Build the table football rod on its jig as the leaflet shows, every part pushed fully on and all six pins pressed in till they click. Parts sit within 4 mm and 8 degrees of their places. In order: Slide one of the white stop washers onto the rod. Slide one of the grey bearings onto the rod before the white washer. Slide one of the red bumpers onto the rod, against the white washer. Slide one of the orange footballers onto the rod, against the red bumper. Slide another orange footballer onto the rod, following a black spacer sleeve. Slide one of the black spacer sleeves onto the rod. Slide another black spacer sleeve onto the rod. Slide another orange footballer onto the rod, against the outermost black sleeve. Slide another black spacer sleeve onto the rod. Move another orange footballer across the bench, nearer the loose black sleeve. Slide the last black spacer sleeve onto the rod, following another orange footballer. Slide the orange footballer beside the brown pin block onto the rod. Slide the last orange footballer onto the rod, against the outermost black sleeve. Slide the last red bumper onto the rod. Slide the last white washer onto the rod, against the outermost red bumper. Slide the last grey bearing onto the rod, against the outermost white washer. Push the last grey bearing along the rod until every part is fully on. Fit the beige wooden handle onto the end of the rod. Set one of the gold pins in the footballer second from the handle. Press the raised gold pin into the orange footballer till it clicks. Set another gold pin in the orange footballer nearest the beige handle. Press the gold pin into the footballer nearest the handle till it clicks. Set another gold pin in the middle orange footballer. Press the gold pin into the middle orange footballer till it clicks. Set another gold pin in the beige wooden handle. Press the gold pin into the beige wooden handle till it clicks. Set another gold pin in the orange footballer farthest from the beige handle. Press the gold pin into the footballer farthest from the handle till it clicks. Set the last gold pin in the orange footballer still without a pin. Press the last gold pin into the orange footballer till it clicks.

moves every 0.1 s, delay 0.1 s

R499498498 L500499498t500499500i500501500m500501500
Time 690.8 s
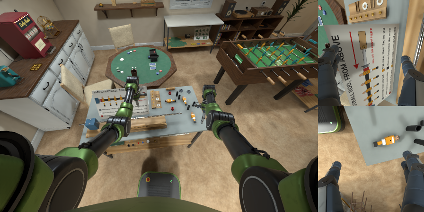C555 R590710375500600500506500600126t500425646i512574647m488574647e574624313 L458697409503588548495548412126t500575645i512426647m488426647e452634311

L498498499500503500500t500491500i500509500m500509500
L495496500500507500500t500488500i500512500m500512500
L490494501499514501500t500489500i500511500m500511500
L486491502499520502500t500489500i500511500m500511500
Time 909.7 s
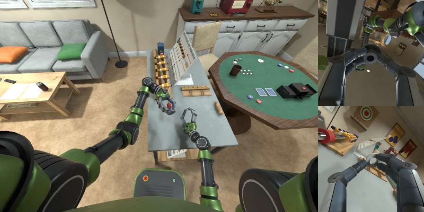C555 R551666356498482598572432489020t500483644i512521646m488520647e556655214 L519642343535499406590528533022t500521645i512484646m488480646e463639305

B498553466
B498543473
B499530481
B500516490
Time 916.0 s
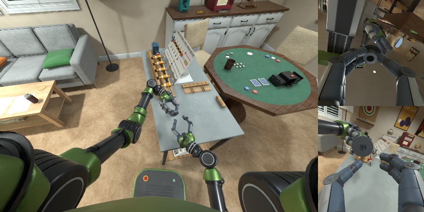C555 R533646327482499598591462516036t500473646i512526647m488526647e559643189 L524644341531492405591532527021t500520645i512484646m488480646e466637306

L515501492498504501500
L512500494498503501500
L508500496
L504500497499501500500
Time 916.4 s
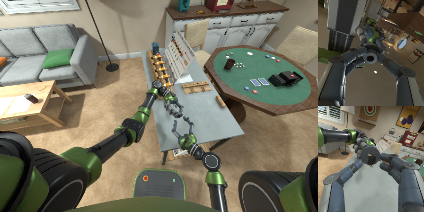C555 R533644325480500598592466519036t500473646i512526647m488526647e558641187 L530644338526490404592534521021t500520645i512484646m488480646e470635307

hold
hold
hold
Rt500496500i500504500m500504500
Rt500488500i500512500m500512500
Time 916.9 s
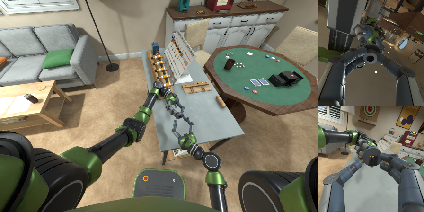C555 R533644325480500598592465519036t500473646i512526647m488526647e558641187 L531644338525489404592534520021t500520645i512484646m488480646e471635307

hold
hold
hold
hold
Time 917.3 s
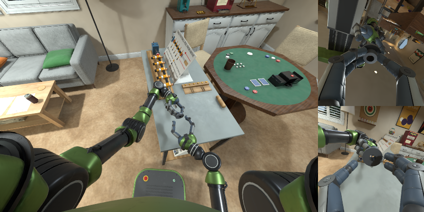C555 R533644325480500598592465519057t500462646i512537647m488536647e558641187 L531644338525489404592534520021t500520645i512484646m488480646e471635307

R499499499500499500500
R500500504503497501500
R501500509505495501500
R501500513505496501500
R499499514
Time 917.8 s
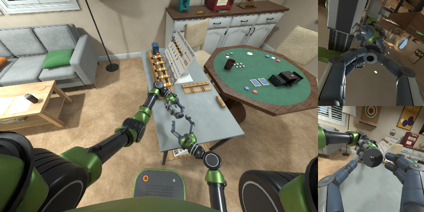C555 R533644326478498597592466520059t500461646i512538647m488537647e555643189 L531644338525489404592534520021t500520645i512484646m488480646e471635308

R497499512
R497499509
hold
hold
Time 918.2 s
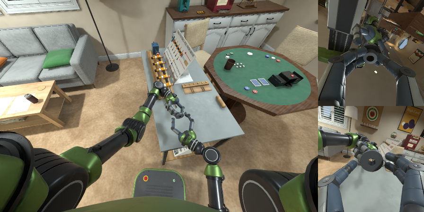C555 R532644330476495597591466521059t500461646i512538647m488537647e556646194 L531644338525489404592534520021t500520645i512484646m488480646e471635307

hold
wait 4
R500500498
hold
hold
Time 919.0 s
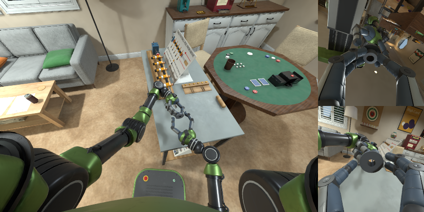C555 R532644331476495597591466521059t500461646i512538647m488537647e556646194 L531644338525489404592534520021t500520645i512484646m488480646e471635307

hold
Rt500504500i500496500m500496500
Rt500505500i500495500m500495500
Rt500505500i500495500m500495500
Rt500505500i500495500m500495500
Rt500505500i500495500m500495500
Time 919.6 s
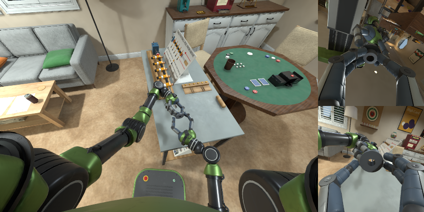C555 R532644331476495597591466521051t500466646i512534647m488533647e556646194 L531644338525489404592534520021t500520645i512484646m488480646e471635307

Rt500505500i500495500m500495500
Rt500505500i500500499m500495500
Rt500501500i500499500m500499500
Rt500506498i500495499m500496499
Rt500511497i500490498m500492498
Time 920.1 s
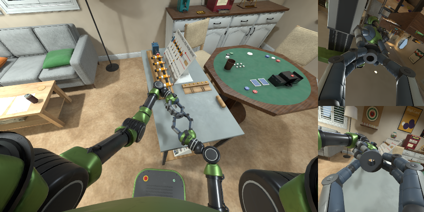C555 R532644331476495597591466521044t500469646i512532647m488529647e556646194 L531644338525489404592534520021t500520645i512484646m488480646e471635307

Rt500514496i500488497m500489497
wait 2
Lt500496499i500503499m500504499
Ri500489498 Lt500501500i500501500m500501500
Lt500502500i500498500m500499500
Lt500502500i500497500m500497500
Lt500503500i500496500m500496500
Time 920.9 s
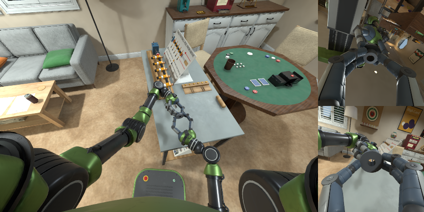C555 R532644331476495597591466521041t500471645i512530646m488528646e556646194 L531644338525489404592534520024t500522645i512483646m488479646e471635307

Lt500507500i500489500m500493500
Lt500508500i500488500m500495500
Lt500508500i500488500
Lt500506500i500489501
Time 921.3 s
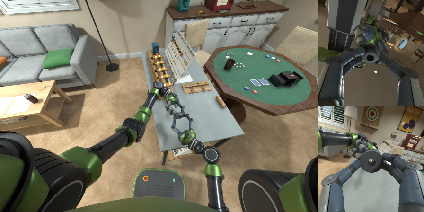C555 R532644330476495597591466521041t500471645i512530646m488529646e556646194 L531644338525489404592534520035t500527645i512477646m488473646e471635307

Lt500501500
R500499498 L499499501t500498500i500496501
R501499494 L498499506i500500501
R502504492501500497500 L494498514500498501500i500504500
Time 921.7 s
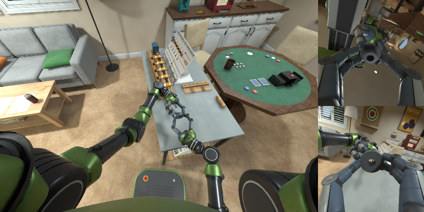C555 R532644331476495597591466521041t500471645i512530646m488528646e556646194 L531644338525489404592534520044t500531645i512467647m488473646e471635307

R504512493501501492500 L489498522500495503500i500505500
R505523504502502487500 L478500526500488506500
R505534519502502483500 L466503523500478511500
R504540533502502481500 L454507516499471514500
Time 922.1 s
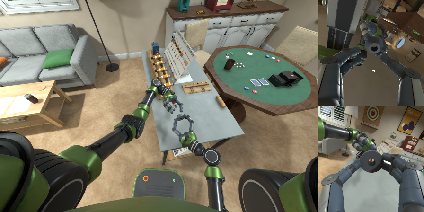C555 R534647329476496597589459520041t500471645i512530646m488528646e554645192 L528644344530489405590537524041t500530645i512471647m488473646e469632311

R502542541502502481500 L447508507498467516500i500501500
R501540543501502483500 L446508500498468515500
R501537542501502485500 L449508495498469514500
R501532537500502487500 L456507493498473512500
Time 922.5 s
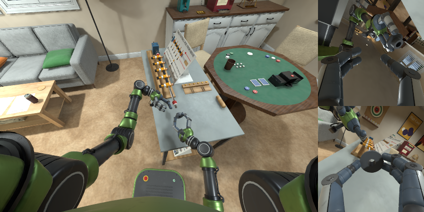C555 R535661342478498597579440517041t500471645i512530646m488528646e558651204 L513647349563496422568552552040t500530645i512472647m488473646e455645297

R501525530500501489500 L465506493499478510500
R501517520500501493500 L476504494499485507500
R501508510500501496500
R501503503
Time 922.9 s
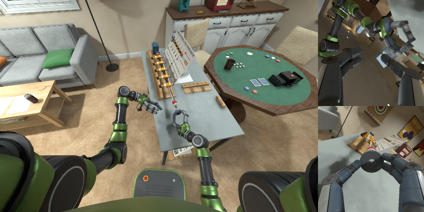C555 R535671353479500598570430515041t500471645i512530646m488528646e559655215 L500649348582505443543560567040t500530645i512472647m488473646e448653283

L499500499
hold
hold
R500501504503497501500
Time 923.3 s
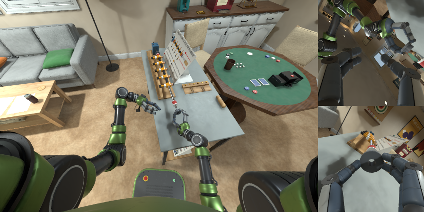C555 R535672354480500598569429515041t500471645i512530646m488528646e559655216 L499650347583505445541561568040t500530645i512472647m488473646e448653281

R500502508505496501500
R500501511505496501500
R499500510
R498499510
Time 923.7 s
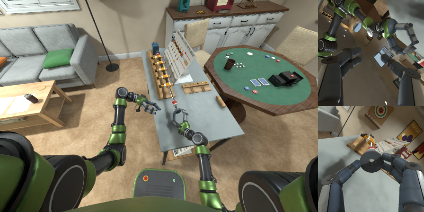C555 R535672357476495597569429514041t500471645i512530646m488528646e559656218 L499650347583505445541561568040t500530645i512472647m488473646e448653281

R497500511
R497499513
R497499515
R496500519500500500500
